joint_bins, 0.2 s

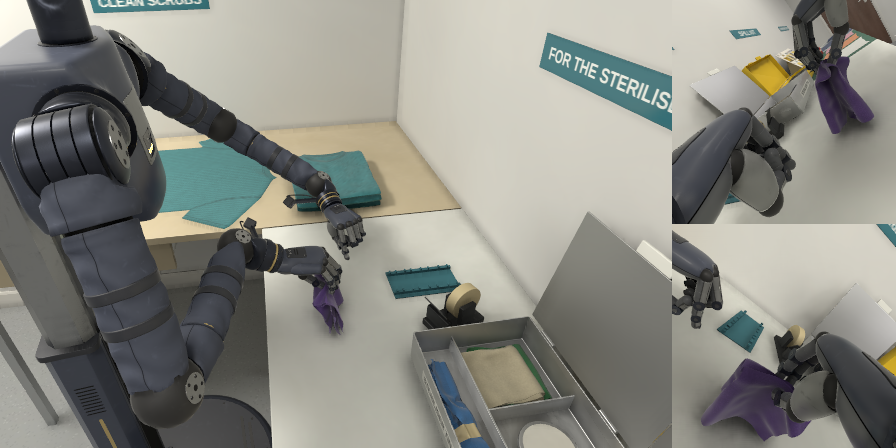R joints 8 28 -64 119 -39 -78 76, 416 -80 962, 40 -3 -92, 91 -8 40, 5, tips 15 38 123, 21 58 125, 4 59 125, -13 54 122, -28 56 109. L joints 40 34 -72 68 -37 40 74, 511 57 914, 10 -52 -85, -16 83 -53, 0, tips 21 -44 80, 18 -45 123, 6 -44 74, -10 -40 66, -22 -39 60. Torso joints 881. Base. Camera 236 -794 1611, 23 80 -56, 96 -28 -1

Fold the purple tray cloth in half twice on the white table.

122 127 122 125 110 129 136 0 128 128 128 128 128 128 128 128 128 128 128 128 128 128 128 128 128 128 128 128 128 128 0 128 128 128 128 128 128 128 128 128 128 128 128 128 128 128 128 128 128 128
